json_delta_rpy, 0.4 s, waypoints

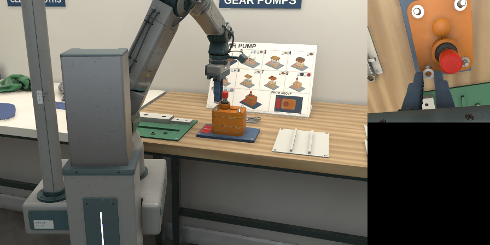R 376 -304 117, 0 0 -100, -93 38 0, 15. Camera -1068 -212 492, 95 2 -31, 2 -100 -1

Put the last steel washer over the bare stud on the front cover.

{"arm": {"position": {"x": 0.1, "y": -1.7, "z": -0.4}, "rotation": {"roll": -0.4, "pitch": -0.2, "yaw": -0.3}, "grip": 0.00}}
